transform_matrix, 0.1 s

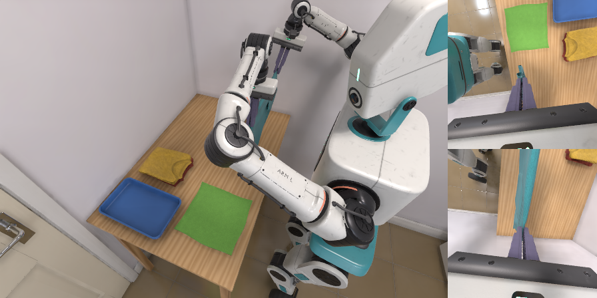R 456 -384 1157, 17 3 -99, 97 16 17, 4. L 396 3 1156, 0 0 -100, 99 16 0, 3. Base. Camera 160 555 1662, 36 -57 -74, -85 -52 -1
right matrix: -0.158 0.973 0.166 0.456 0.987 0.156 0.026 -0.384 -0.001 0.168 -0.986 1.157; gripper: 0.004
left matrix: -0.156 0.988 -0.003 0.396 0.988 0.156 0.000 0.003 0.000 -0.003 -1.000 1.156; gripper: 0.003
base: 0.000 0.000 0.000

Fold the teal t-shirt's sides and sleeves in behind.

right matrix: -0.158 0.973 0.167 0.456 0.987 0.156 0.026 -0.384 -0.001 0.169 -0.986 1.157; gripper: 0.000
left matrix: -0.155 0.988 -0.003 0.396 0.988 0.155 0.000 0.004 0.001 -0.003 -1.000 1.156; gripper: 0.000
